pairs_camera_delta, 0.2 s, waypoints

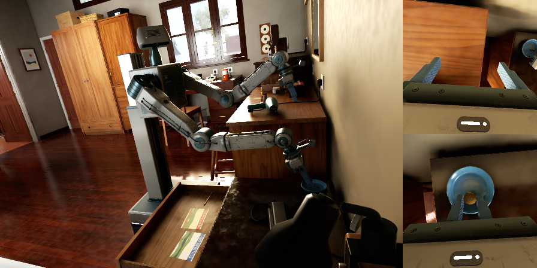R 449 191 1024, 53 84 12, -32 33 -89, 24. L 480 -191 1252, 42 89 17, -33 33 -89, 110. Camera 678, -16 -94 -30

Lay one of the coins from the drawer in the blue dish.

R: position x=+3 y=+22 z=+5 grip=-24 | L: position x=+0 y=+0 z=+0
